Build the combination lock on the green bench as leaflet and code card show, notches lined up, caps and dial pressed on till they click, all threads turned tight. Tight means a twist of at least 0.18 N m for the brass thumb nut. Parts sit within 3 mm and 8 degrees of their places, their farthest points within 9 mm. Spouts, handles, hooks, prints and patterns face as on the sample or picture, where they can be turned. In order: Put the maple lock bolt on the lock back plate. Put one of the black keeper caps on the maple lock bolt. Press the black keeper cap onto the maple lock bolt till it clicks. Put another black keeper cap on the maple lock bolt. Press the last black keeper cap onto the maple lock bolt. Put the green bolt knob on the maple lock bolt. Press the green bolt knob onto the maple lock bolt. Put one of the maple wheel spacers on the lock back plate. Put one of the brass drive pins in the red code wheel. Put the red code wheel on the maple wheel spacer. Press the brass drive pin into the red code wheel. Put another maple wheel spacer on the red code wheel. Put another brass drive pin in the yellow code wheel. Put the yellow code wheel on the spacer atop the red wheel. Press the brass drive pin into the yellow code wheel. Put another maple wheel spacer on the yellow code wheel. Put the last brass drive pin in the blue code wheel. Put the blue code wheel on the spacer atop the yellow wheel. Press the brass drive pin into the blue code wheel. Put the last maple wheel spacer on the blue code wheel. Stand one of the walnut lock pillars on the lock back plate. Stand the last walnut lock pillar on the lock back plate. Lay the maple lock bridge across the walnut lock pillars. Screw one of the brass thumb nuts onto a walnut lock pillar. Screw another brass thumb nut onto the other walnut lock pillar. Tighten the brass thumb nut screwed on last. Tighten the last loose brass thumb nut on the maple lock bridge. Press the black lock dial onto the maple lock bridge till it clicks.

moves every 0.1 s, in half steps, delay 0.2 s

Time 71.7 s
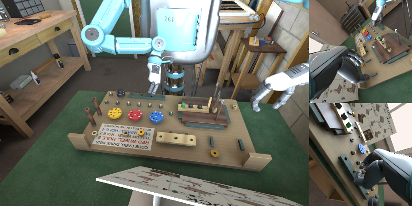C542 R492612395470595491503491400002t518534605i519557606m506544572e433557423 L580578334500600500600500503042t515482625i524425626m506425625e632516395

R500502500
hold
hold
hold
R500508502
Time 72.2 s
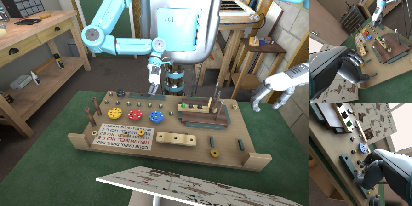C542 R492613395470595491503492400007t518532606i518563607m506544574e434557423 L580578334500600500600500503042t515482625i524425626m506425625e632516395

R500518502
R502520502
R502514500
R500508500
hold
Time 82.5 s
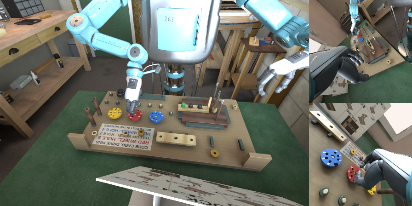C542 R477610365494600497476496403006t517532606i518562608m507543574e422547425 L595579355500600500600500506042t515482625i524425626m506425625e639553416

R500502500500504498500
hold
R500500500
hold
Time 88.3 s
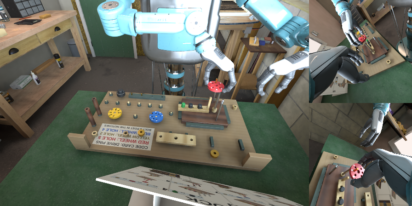C542 R555582367501600499578498438053t515512624i524580625m506580626e465532401 L595579354500600500600500506042t515482625i524425626m506425625e639553416

R504510501m500497499
R500506500
hold
hold
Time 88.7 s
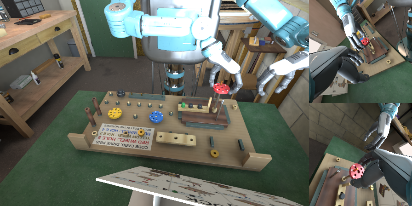C542 R560584368501600499584498445053t516512624i524580626m506580626e469533401 L595579354500600500600500506042t515482625i524425626m506425625e639553416

Rt500511499m500496499
Ri500494499
hold
hold
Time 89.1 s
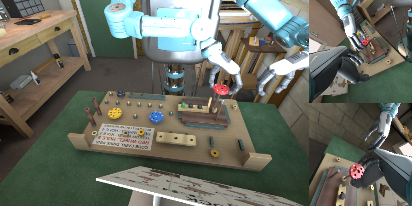C542 R560585368502600499583498445053t515513624i524580626m506580625e469534401 L595579354500600500600500506042t515482625i524425626m506425625e639553416

R498502500501502496500
R498504500501504496500
R500508502494504501500
R503512504487502507500
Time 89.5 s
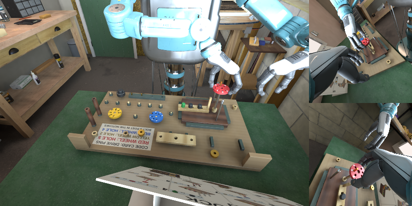C542 R560585368503600500583497444053t515513624i524580625m506580625e469534401 L595579354500600500600500506042t515482625i524425626m506425625e639553416

R503516505485500509500
R503514504489500506500
R500510502495500503500
R498508500
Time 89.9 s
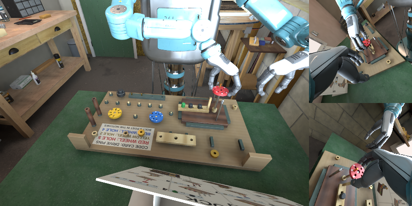C542 R561588368499600491582496443053t515513624i524580625m506580625e470535401 L595579354500600500600500506042t515482625i524425626m506425625e639553416

R498506498502500500500
R497504496505500497500
R497502495511500494500
R497506496515500491500e492502500
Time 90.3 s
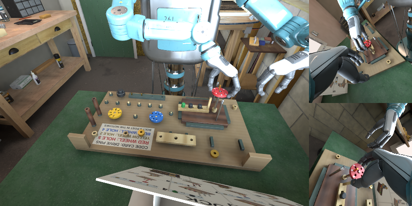C542 R560589368499600491582496443053t515513624i524580625m506580625e470536402 L595579354500600500600500506042t515482625i524425626m506425625e639553416

R500514498511500492500
R500522498505500495500t502511499m500495499
R500526500
R500528500
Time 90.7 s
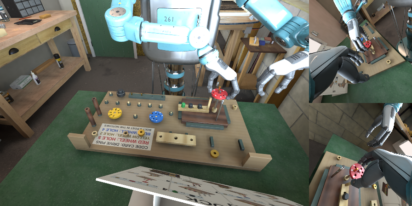C542 R560591368504600499582496443053t515513624i524580625m506580625e469537402 L595579354500600500600500506042t515482625i524425626m506425625e639554416

R500534500
R500540500
R500548502
R500550500e510540518
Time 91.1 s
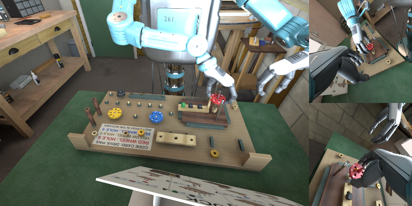C542 R560598367504600499582496443053t516512624i524580625m506580625e469541403 L595579354500600500600500506042t515482625i524425626m506425625e639554416

R500542500e509536516
R500528500e506522511
R500514500
hold
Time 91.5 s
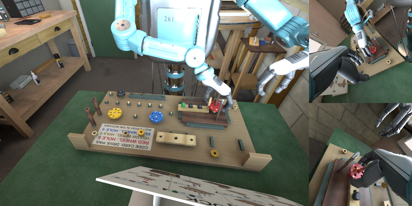C542 R560607368504600499582496443053t516512624i524580625m506580625e471547406 L595579354500600500600500506042t515482625i524425626m506425625e639553416

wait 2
Rt500505500i499497500m500498500
Rt501500500i500499500m500499500
Rt500499500i500501500m500501500
Rt500499500i500502500m500502500
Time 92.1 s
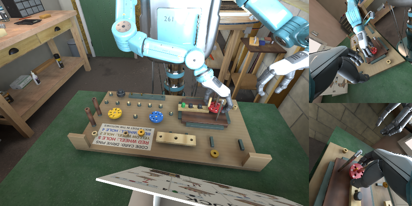C542 R560608368504600499582496443053t516512624i524580625m506580625e471549407 L595579354500600500600500506042t515482625i524425626m506425625e639553416

Rt500498500i500503500m500503500
Rt500497500i500503500m500503500
Rt500496500i500504500m500504500
Rt500498500
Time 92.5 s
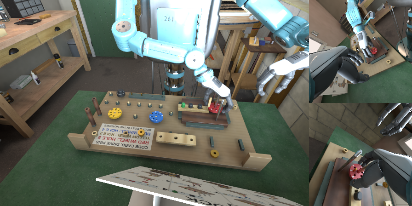C542 R560608368504600499582496443058t516510624i524582625m506583625e471549407 L595579354500600500600500506042t515482625i524425626m506425625e639553416

hold
hold
R502492500t499500500
R506476499500498502500
R520464500500494502500
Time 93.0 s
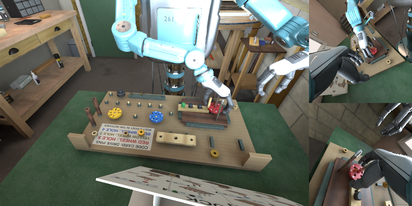C542 R560608368504600499582496443064t516507624i524586625m506586625e471549407 L595579354500600500600500506042t515482625i524425626m506425625e639553416

R540460498501488504500
R549470498501484506500
R540488498499486504500
R522502500500492502500
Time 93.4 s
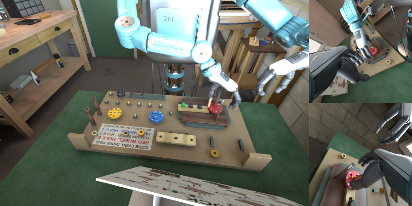C542 R566601367502600500586498448064t515507624i524586625m506586625e475545405 L595579354500600500600500506042t515482625i524425626m506425625e639553416

R508506500
R502504500500500500500
hold
hold
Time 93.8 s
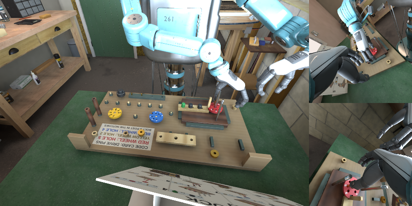C542 R570601367500600500588500453064t515507624i524586625m506586625e482543405 L595579354500600500600500506042t515482625i524425626m506425625e639553416

R500502500
R500504498
R498506500
R498506502
R499506504
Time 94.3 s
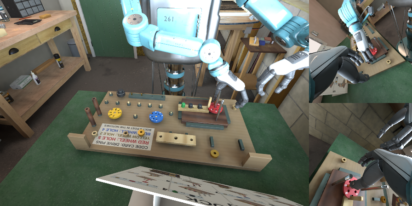C542 R570602367500600500588500453064t515507624i524586625m506586625e482543405 L595579354500600500600500506042t515482625i524425626m506425625e639553416

R501506504
R500508502
R500510500
R500512498
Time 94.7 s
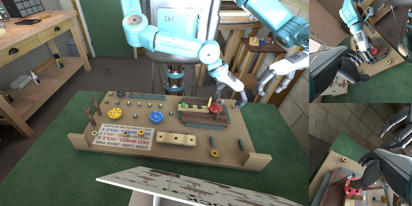C542 R570603368500600500588500453064t515507624i524586625m506586625e482544406 L595579354500600500600500506042t515482625i524425626m506425625e639553416

R500514498
R498516500
R498516500t501500500
R498516498
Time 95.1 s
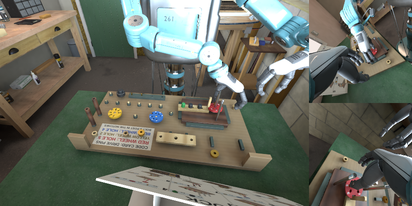C542 R570604368500600500588500453064t515507624i524586625m506586625e483544406 L595579355500600500600500506042t515482625i524425626m506425625e639553416

R497520496t501501500
hold
R496520499t501502501
hold
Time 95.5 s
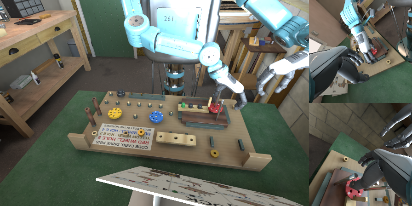C542 R570605368500600500588500453065t515506624i524586625m506586625e484545406 L595579355500600500600500506042t515482625i524425626m506425625e639553416

hold
R496512499t501502501
R496506499t501503501
R498504498
R498502498
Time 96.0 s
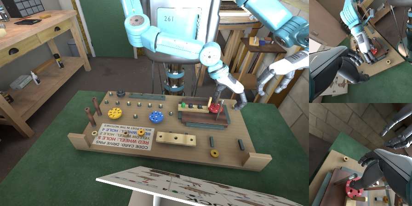C542 R570604368499600501588501453064t515507624i524586625m506586625e484544406 L595579355500600500600500506042t515482625i524425626m506425625e639553416

R500500498
R500498498t500501500
R500496500
R500492500
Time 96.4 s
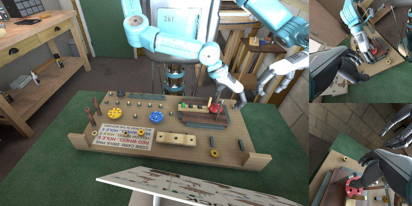C542 R570604368500600501588501453063t516508625i524586625m506586625e483544406 L595579355500600500600500506042t515482625i524425626m506425625e639553416

R500492500t499500500
Rt499499500
hold
hold
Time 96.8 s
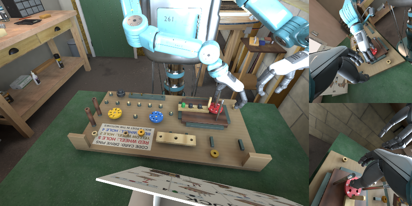C542 R570603368500600500588500453062t516509625i524586625m506586625e482544406 L595579354500600500600500506042t515482625i524425626m506425625e639553416

R500484500 Lt500494500i500505500m500505500
R500464500e494476489 L500502502500498500500
R500442500 L497508507500494500500i500505500m500505500
R494430501 L494518513500490500500t500495499
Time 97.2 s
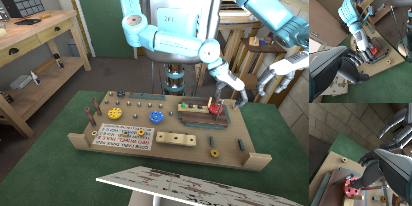C542 R570600367501600500588500452063t515508625i524586625m506586625e482544405 L595579354500600500600500506037t515479625i524427626m506427625e639553416

R471424506 L490532522498484502500t501488497i499506498m500505498
R443426509500502500500 L486542531498480502500t500499500i500501500m500501500
R415446515500504500500 L483556540498474502500
R399470516500504502500e396484500 L480566545499470504500t499506501
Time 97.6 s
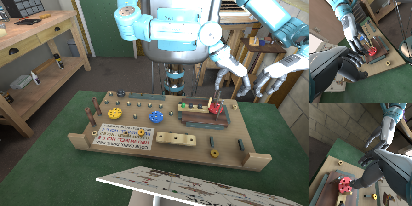C542 R566585368501600500588499452063t515508625i524586625m506586625e477536402 L593584358499600500599501515022t516470623i523433625m506432624e640556420

R391490518500504502500e392492511 L479572547499468504500
R389502518502504502500e392500521 L479572547499470504500e499536578
R387512518502504500500e394506531 L482564542499472504500
R387516518502504500500e398506539 L485556536498476502500
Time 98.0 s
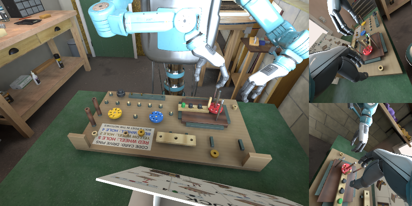C542 R548579371500600499587499450063t515508625i524586625m506586625e456533402 L590596366497600499594503534028t515475624i524432625m506432625e644561435

R393520517500504502500e405504545 L489546527498482502500
R399522516500504502500e416504549 L492536520500488502500
R413522513502504502500e430502547 L496522509500494500500
R429520510e445500542 L496512503
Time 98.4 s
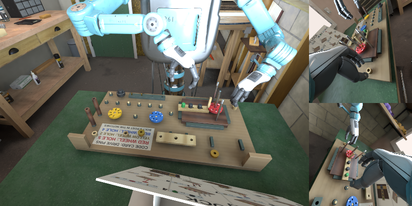C542 R524582375500600499585499447063t515508625i524586625m506586625e434534410 L586609374495600497587506550029t515475624i524431625m506432625e642567449

R451518508500502500500e463498530
R469514506500502500500e476502521
R484508503
hold
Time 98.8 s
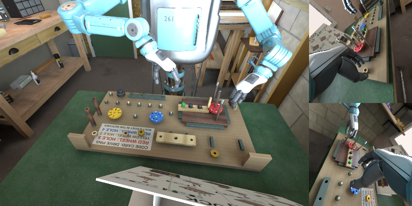C542 R509586378500600499584499445063t515508625i524586625m506586625e422534419 L586612375495600497585506552029t515475624i524431625m506432625e641569451

hold
R500500500 L500510500
L500520498
L500522498
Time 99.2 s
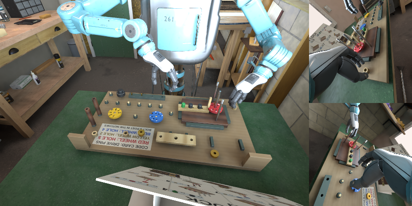C542 R507587378500600500584500445063t515508625i524586625m506586625e420535421 L586612375495600497585506552029t515475624i524431625m506432625e641569451

L500518500
L500510500
L500504500500498500500
hold
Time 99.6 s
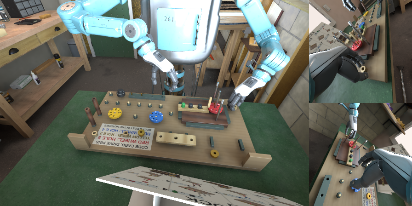C542 R507587378500600500584500445063t515508625i524586625m506586625e420535421 L585616375495600497585506552029t515475624i524431625m506432625e640570451

hold
Lt500498500i500503500m500503500
Lt500492500i500505500m500505500
Lt500490500i500506500
Lt500496500i500506500m500505500
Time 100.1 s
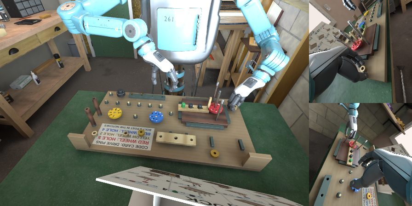C542 R507587378500600500584500445063t515508625i524586625m506586625e420535421 L585616375495600497585506553027t515475624i524433626m506433625e640570451

Lt500497500i500505500m500505500
Lt501497499i499503499m500502499
Lt502484495i498507497m500506497
Lt503473489i498512495m499511494
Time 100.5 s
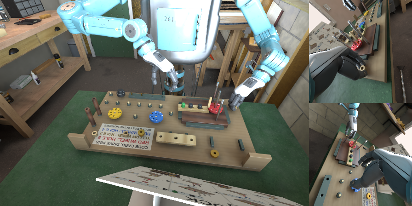C542 R507587378500600500584500445063t515508625i524586625m506586625e420535421 L585616375495600497585506553014t515468624i524439626m506439625e640570451

L500498500t503472488i498514495m499512494
L500486500t503473488i498515494m499513494
L500468500
L500448500t503475489
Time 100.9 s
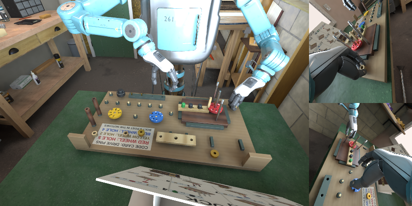C542 R507587378500600500584500445063t515508625i524586625m506586625e420535421 L585616375495600497585506553009t515463623i524439625m505440624e640570451

L500432498t502477490m501511495
L491418496500496500500t502479491i496514495m501510496
L478408494500490500500t502480492i496513495m501510496
L457412488500480500500t501481493i497512496m500509496e487504458
